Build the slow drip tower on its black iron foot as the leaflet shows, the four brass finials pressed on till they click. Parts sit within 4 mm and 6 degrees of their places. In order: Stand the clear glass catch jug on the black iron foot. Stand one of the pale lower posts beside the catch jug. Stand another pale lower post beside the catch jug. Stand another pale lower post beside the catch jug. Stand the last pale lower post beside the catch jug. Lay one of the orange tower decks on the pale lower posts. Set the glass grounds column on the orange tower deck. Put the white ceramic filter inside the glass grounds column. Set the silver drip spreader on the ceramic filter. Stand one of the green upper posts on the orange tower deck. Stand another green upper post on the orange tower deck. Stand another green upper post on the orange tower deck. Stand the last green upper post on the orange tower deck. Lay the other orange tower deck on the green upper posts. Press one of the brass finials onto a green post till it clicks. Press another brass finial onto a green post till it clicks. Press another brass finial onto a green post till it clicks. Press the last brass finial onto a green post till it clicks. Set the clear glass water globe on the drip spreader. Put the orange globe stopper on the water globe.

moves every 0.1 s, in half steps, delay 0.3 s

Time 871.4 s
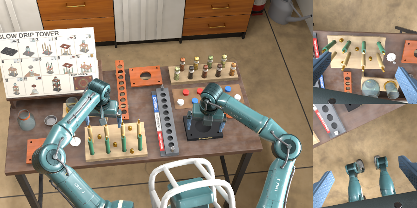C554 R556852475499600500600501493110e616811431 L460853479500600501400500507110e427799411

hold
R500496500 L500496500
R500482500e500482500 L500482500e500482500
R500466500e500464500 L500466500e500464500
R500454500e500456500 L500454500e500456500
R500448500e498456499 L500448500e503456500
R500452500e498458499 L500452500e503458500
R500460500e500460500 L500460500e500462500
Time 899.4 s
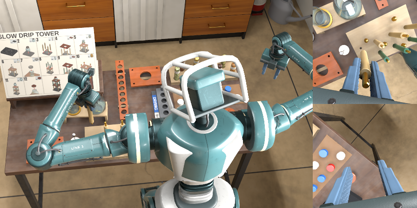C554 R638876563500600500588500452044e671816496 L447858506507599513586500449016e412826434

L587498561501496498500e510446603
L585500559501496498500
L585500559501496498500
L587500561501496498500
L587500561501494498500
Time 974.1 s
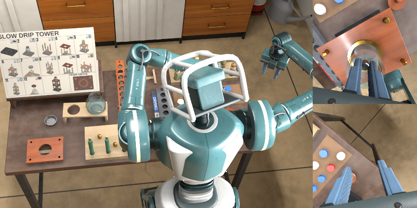C554 R638877563500600500588500452044e671815497 L565882526499600501583501444012e493807523

hold
hold
L500486500
L500470500
L499444502
L494424501500500500540
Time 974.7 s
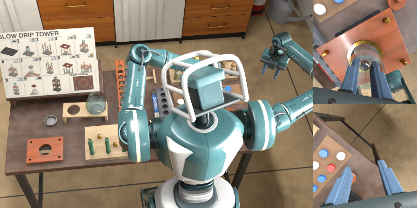C554 R638877563500600500588500452044e671815497 L565881526499600501583501444019e493806522

L473426500500502500540e467456487
L446442495500504500540
L418468493500504500540
L399492491499504502540
L393500492
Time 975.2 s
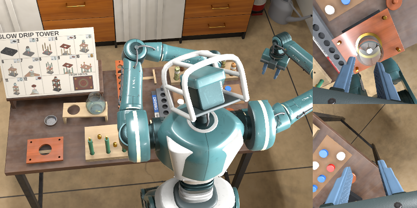C554 R638877563500600500588500452044e671815497 L559863526500600501582501443042e485797520

L392502491500504500500
L392502491
L392502491499504502500
L392500491499504502500e405508440
L393500489499504502500e408512433
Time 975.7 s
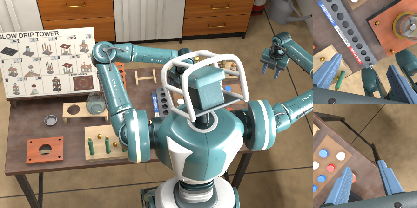C554 R638877563500600500588500452044e671815497 L530862523500600501580501440082e456797512

L394500490499504502500e413516427
L393502492500504500500e420518417
L392502491500504500500e426526412
L392500491499504502500e435532411
L392500491500504503500e446532409
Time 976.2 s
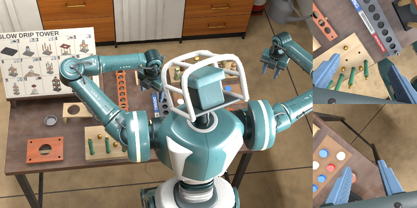C554 R638877563500600500588500452044e671815497 L500862521500600501577500437082e430801493

L393500492500504503500e456530409
L393500492
L390500492499502502500
L390500492499504502500
L392500494500504500500
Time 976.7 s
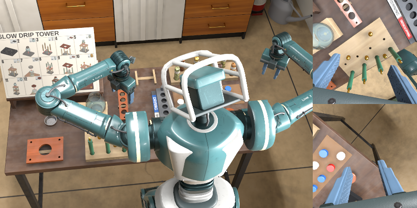C554 R638877563500600500588500452044e671815497 L470862519500600500575500434082e415810467

L394508495502504501500
L394520498500504503500
L399536504499504502500
L408552508499504502500
L419566514502504501500
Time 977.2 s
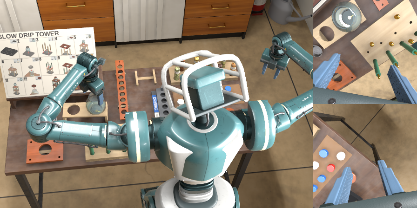C554 R638877563500600500588500452044e671815497 L443864517501600501572500431082e411818451

L427576517502504501500
L433582519
L435584523502504501500
L436584522e499500534
L436586522500504500500e499500542
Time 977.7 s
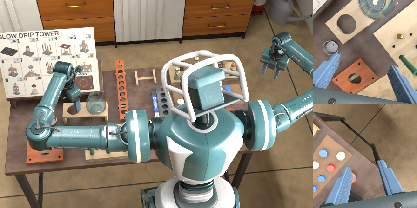C554 R638877563500600500588500452044e671815497 L417883521500600500570500428082e411822447

L436586522502504501500e501504551
L438584523502504501500e503508555
L442578521502504501500
L447570520
L464552515502502501500
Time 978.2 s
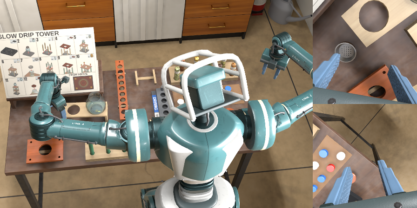C554 R638877563500600500588500452044e671814497 L401904526500600500567499426082e412822455

L480530510
L491514506
hold
L500500503500500500500
hold
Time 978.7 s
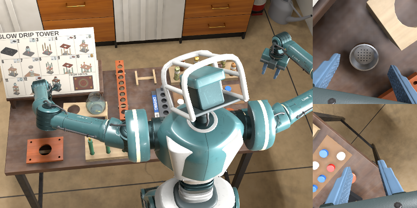C554 R638877563500600500588500452044e671815497 L390918530500600500565500424082e414827468

L500500500
L500502500
L500510500
L501518498
L500526497
L500532500
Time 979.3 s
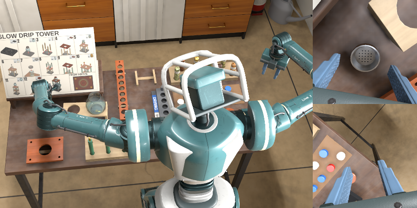C554 R638877563500600500588500452044e671815497 L390919530500600500565500424082e415828469

L500530500
L500522500
L500510500
hold
hold
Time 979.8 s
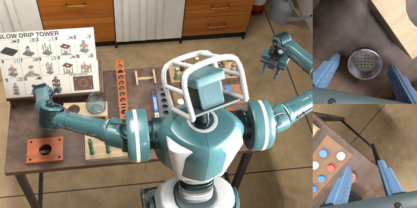C554 R638877564500600500588500452044e671815497 L390926530500600500565500424082e416831472

hold
L500500500500500500460
L500500500500500500460
L500500500500500500460
L500500500500500500460
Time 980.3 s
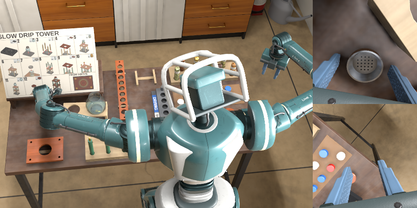C554 R638877563500600500588500452044e671815497 L390927530500600500565500424080e416831472

L500500500500500500460
L500500500500500500490
L500498500500500500490
L500486500500500500490
L500470500
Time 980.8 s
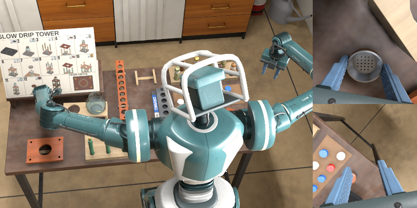C554 R638877563500600500588500452044e671815497 L390927530500600500565500424055e416831472

L500444500
L499418502
L500402503
L500396500
Re499500502 L500394500e494468471
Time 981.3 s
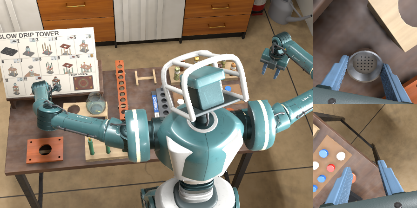C554 R638877563500600500588500452044e671815497 L390915530500600501565501424055e414826466

L500392500
L500392500
L506396499
L524402501
L547410501
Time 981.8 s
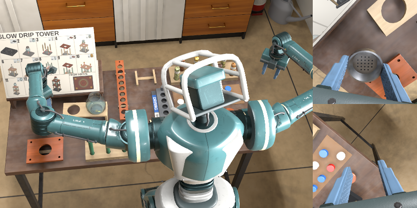C554 R638877563500600500588500452044e671815497 L390885530500600501565500424055e412819458

L573438500
L596466500
L606486500
L608496499
L608502499e503488510
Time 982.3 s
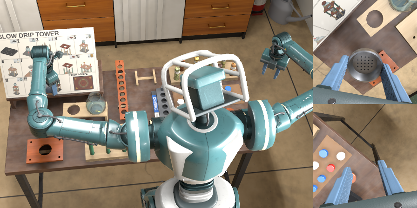C554 R638877563500600500588500452044e671815497 L406865529500600500565501424055e412817454

L610502500
L610502500
L611502499
L610502500
L608502499
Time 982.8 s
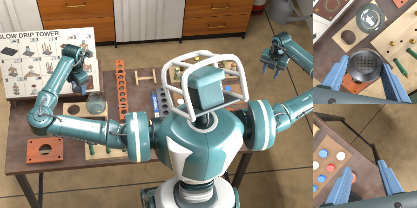C554 R638877563500600500588500452044e671815497 L436864529499600500565501424055e412814457

L608502499
L610502500e521470561
L610502500
L608502499
L608504499
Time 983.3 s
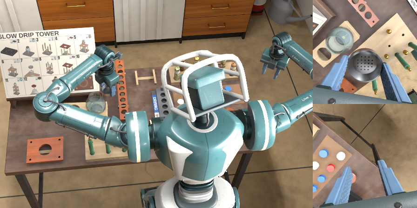C554 R638877563500600500588500452044e671815497 L463865528500600500565501424055e415811468

L608504499498500499500
L608506499e560474580
L608506499e569474577
L606506500
L606506500
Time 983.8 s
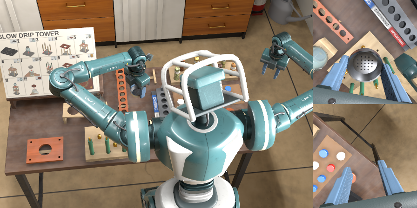C554 R638876564500600500588500452044e671815497 L496866527499600500566500424055e430802493

L607506501
L608506499
L607506498
L606506500e597494541
L607506501e602498534
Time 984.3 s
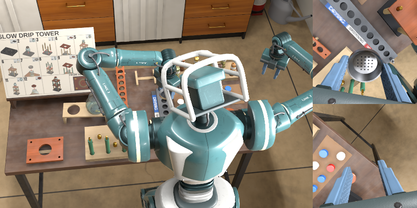C554 R638877563500600500588500452044e671815497 L526867527499600500566500425055e454799512

L606506500e602504527
L598506499e594506518
L587506501
L563504500
L537502501
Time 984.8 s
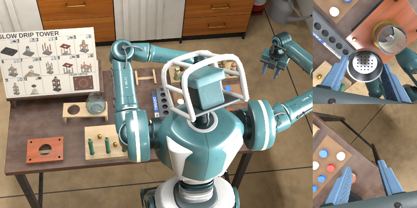C554 R638877563500600500588500452044e671815497 L553869526499600500566501424055e477799520

L516500502
hold
hold
hold
L500500500
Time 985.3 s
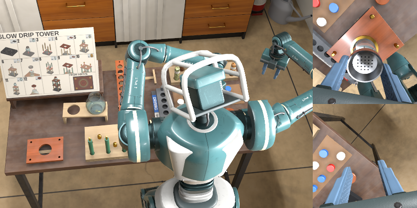C554 R638877563500600500588500452044e671815497 L565870526500600500566501424055e492800521

L500502500
L499508502
L499508502501500498500
L500504500
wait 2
L500506500
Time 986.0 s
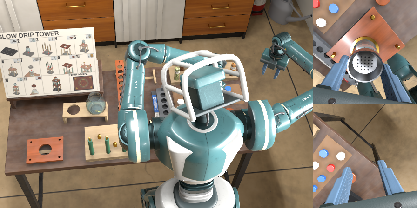C554 R638877563500600500588500452044e671815497 L565871526500600501566500424055e492801521

L500512500
L500516500
L498514499
L498508499
L500502500
hold
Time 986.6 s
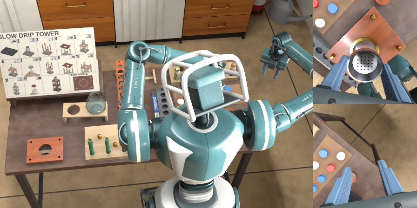C554 R638877563500600500588500452044e671815497 L565874526500600501565500424055e492802522

hold
L500500500500500500517
hold
hold
hold
hold
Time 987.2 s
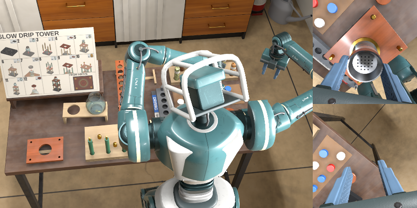C554 R638877563500600500588500452044e671815497 L565875526500600501565501424063e492803522

hold
L500488500
L500472500500500500474
L500450500502504501500
L494434501503510500500
L465442493502516497500
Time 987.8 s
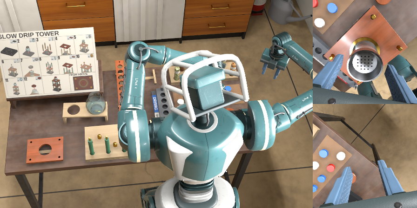C554 R638877563500600500588500452044e671815497 L565874526500600501565500424072e492802521

L432460487502522494500
L412480484503524492500
L403496482505524494500
L402500481504524495500
L403500479501524496500e393510459
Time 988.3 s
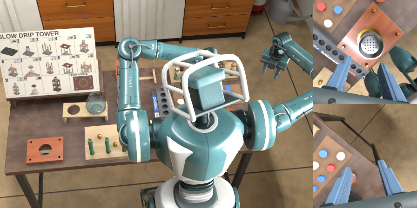C554 R638877563500600500588500452044e671815497 L555859524504600503554501416046e475796518

L402502481501522496500e393512449
L400502480502522494500
L401502478502524494500
L403500479501524496500
L402500481501522496500
